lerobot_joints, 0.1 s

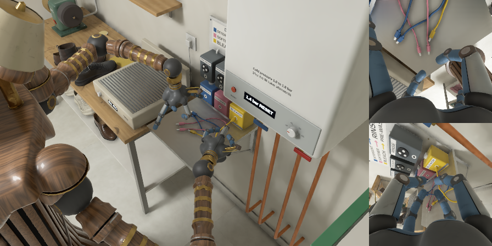R joints 62 60 -101 120 17 -28 -118, 749 -45 1003, 73 63 -25, -39 8 -92, 36, tips 0 -28 179, 27 0 179, 0 28 179, -28 0 179. L joints 48 87 -90 112 -97 90 -13, 652 192 982, 6 1 -100, 22 -98 0, 43, tips 0 31 163, 146 0 157, 0 -31 163, -146 0 158. Torso joints 305. Base. Camera 143 -917 2115, 31 64 -70, 88 -47 -4
{"right_j1.pos": 61.8, "right_j2.pos": 60.4, "right_j3.pos": -100.9, "right_j4.pos": 120.0, "right_j5.pos": 17.4, "right_j6.pos": -27.6, "right_j7.pos": -118.3, "right_grip.pos": 18, "right_thumb_x.pos": 0.0, "right_thumb_y.pos": -27.6, "right_thumb_z.pos": 178.8, "right_index_x.pos": 27.2, "right_index_y.pos": 0.4, "right_index_z.pos": 178.5, "right_middle_x.pos": -0.1, "right_middle_y.pos": 27.8, "right_middle_z.pos": 178.7, "right_ring_x.pos": -27.7, "right_ring_y.pos": -0.3, "right_ring_z.pos": 179.0, "left_j1.pos": 47.5, "left_j2.pos": 87.0, "left_j3.pos": -89.9, "left_j4.pos": 111.8, "left_j5.pos": -96.6, "left_j6.pos": 90.2, "left_j7.pos": -13.2, "left_grip.pos": 22, "left_thumb_x.pos": 0.0, "left_thumb_y.pos": 31.1, "left_thumb_z.pos": 162.7, "left_index_x.pos": 146.3, "left_index_y.pos": -0.5, "left_index_z.pos": 157.3, "left_middle_x.pos": -0.2, "left_middle_y.pos": -31.0, "left_middle_z.pos": 162.7, "left_ring_x.pos": -145.8, "left_ring_y.pos": 0.0, "left_ring_z.pos": 157.5, "t1.pos": 305.4, "forward.pos": 0.0, "left.pos": 0.0, "turn_left.pos": 0.0}

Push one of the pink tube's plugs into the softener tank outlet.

{"right_j1.pos": 61.9, "right_j2.pos": 60.0, "right_j3.pos": -101.3, "right_j4.pos": 119.6, "right_j5.pos": 17.0, "right_j6.pos": -27.2, "right_j7.pos": -118.5, "right_grip.pos": 18, "right_thumb_x.pos": 0.0, "right_thumb_y.pos": -27.8, "right_thumb_z.pos": 178.5, "right_index_x.pos": 27.5, "right_index_y.pos": 0.4, "right_index_z.pos": 178.7, "right_middle_x.pos": -0.4, "right_middle_y.pos": 28.4, "right_middle_z.pos": 178.8, "right_ring_x.pos": -27.6, "right_ring_y.pos": -0.4, "right_ring_z.pos": 179.0, "left_j1.pos": 49.1, "left_j2.pos": 83.9, "left_j3.pos": -93.2, "left_j4.pos": 113.6, "left_j5.pos": -101.1, "left_j6.pos": 88.4, "left_j7.pos": -17.6, "left_grip.pos": 22, "left_thumb_x.pos": 0.0, "left_thumb_y.pos": 31.0, "left_thumb_z.pos": 162.7, "left_index_x.pos": 146.5, "left_index_y.pos": 0.3, "left_index_z.pos": 157.2, "left_middle_x.pos": -0.2, "left_middle_y.pos": -31.2, "left_middle_z.pos": 162.7, "left_ring_x.pos": -145.6, "left_ring_y.pos": 0.0, "left_ring_z.pos": 157.3, "t1.pos": 311.0, "forward.pos": 0.1, "left.pos": 0.0, "turn_left.pos": 0.0}
